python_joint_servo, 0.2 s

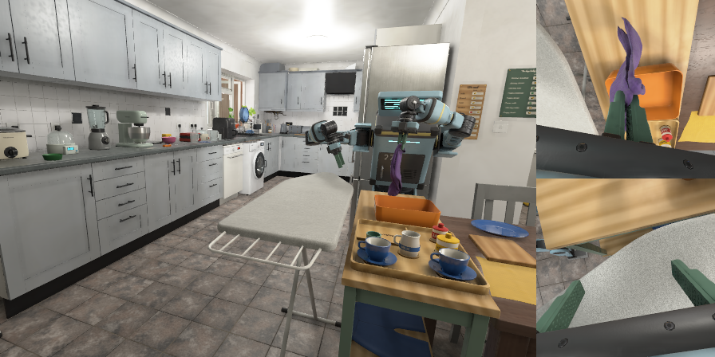R joints 113 66 -71 99 109 -91 -55, 499 -325 981, 0 39 -92, 100 0 0, 110. L joints 134 2 -78 67 92 -99 -133, 561 -47 1094, 18 -9 -98, 35 94 -2, 5. Torso joints 377. Base. Camera 2060 -177 1207, -92 -34 -20, -35 94 3
right.servo_j([1.975, 1.148, -1.240, 1.733, 1.900, -1.580, -0.954])
right.gripper.move(0.110)
left.servo_j([2.345, 0.028, -1.353, 1.172, 1.599, -1.723, -2.330])
left.gripper.move(0.005)
torso.move(0.377)
base.move(0.000, 0.000, 0.000)

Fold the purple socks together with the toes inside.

left.servo_j([2.345, 0.026, -1.354, 1.168, 1.598, -1.723, -2.334])
left.gripper.move(0.000)
